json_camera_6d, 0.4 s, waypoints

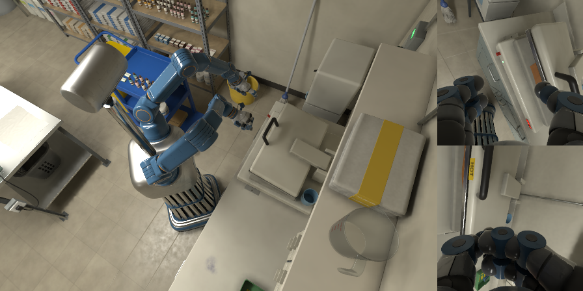R 173 -100 1203, 81 46 37, 51 -24 -83, 0, tips 0 -27 116, 15 -20 88, -15 -20 88. L 188 -318 1423, 64 42 65, 51 40 -76, 65, tips 0 45 116, 15 -43 117, -15 -43 117. Camera 2383, -9 -44 -89
{"right": {"position": [0.173, -0.100, 1.203], "rotation": [0.292, -0.858, 0.423, 0.509, -0.235, -0.828], "gripper": 0.000, "thumb": [0.000, -0.027, 0.116], "index": [0.015, -0.020, 0.088], "middle": [-0.015, -0.020, 0.088]}, "left": {"position": [0.188, -0.318, 1.423], "rotation": [0.577, -0.816, -0.043, 0.513, 0.403, -0.758], "gripper": 0.065, "thumb": [0.000, 0.045, 0.116], "index": [0.015, -0.043, 0.117], "middle": [-0.015, -0.043, 0.117]}}

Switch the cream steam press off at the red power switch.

{"right": {"position": [0.189, -0.109, 1.289], "rotation": [0.224, -0.884, 0.410, 0.115, -0.393, -0.912], "gripper": 0.000, "thumb": [0.000, -0.028, 0.116], "index": [0.015, -0.020, 0.088], "middle": [-0.015, -0.020, 0.088]}, "left": {"position": [0.250, -0.299, 1.551], "rotation": [0.366, -0.925, 0.098, 0.590, 0.150, -0.794], "gripper": 0.066, "thumb": [0.000, 0.045, 0.116], "index": [0.015, -0.043, 0.117], "middle": [-0.015, -0.043, 0.117]}}
